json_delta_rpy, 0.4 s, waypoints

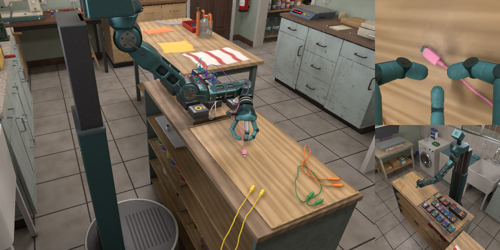R 496 -259 932, -20 -41 -89, 40 80 -45, 28, tips 0 -22 136, 19 11 137, -19 11 137. Base. Camera -170 -1155 1717, 34 77 -54, 92 -39 1

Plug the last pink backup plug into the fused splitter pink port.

{"arm": {"position": {"x": -8.1, "y": -16.3, "z": -35.5}, "rotation": {"roll": 0.0, "pitch": 0.0, "yaw": -0.5}, "thumb": {"thumb_x": 0.0, "thumb_y": 0.0, "thumb_z": -0.1}, "index": {"index_x": 0.2, "index_y": -0.1, "index_z": -0.1}, "middle": {"middle_x": -0.1, "middle_y": -0.1, "middle_z": -0.1}}}
